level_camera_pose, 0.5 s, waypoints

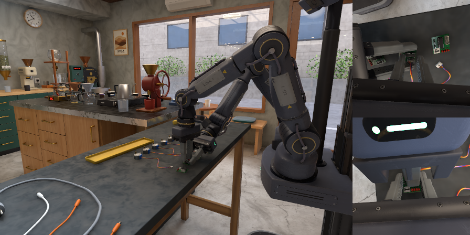R 45 334 786, -60 53 -60, -71 0 70, 31. L 38 319 784, 1 100 0, -70 1 -71, 21. Camera 349, 0 21 98, 100 0 0
R511584447440553440429500570031 L510580446501600500430501429021

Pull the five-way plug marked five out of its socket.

R512585446440553439429500570021 L510581446500600500429500429021
